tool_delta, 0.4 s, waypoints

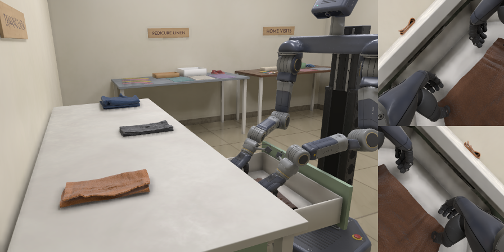R 216 642 1228, -2 100 -1, -83 -2 -55, 47, tips 15 16 125, 21 77 125, 4 78 126, -13 77 121, -28 80 109. L 286 641 1041, -2 100 -1, 99 2 13, 47, tips 15 -16 124, 21 -78 125, 4 -77 125, -13 -78 122, -27 -80 110. Base. Camera 1301, -1 28 96, 100 3 0

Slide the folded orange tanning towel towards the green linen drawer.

R506459359484497488501t500500500i500501500m500500499r500500500l500500500 L514559358517495488501t500501500i500500500m500499500r500500500l500500500
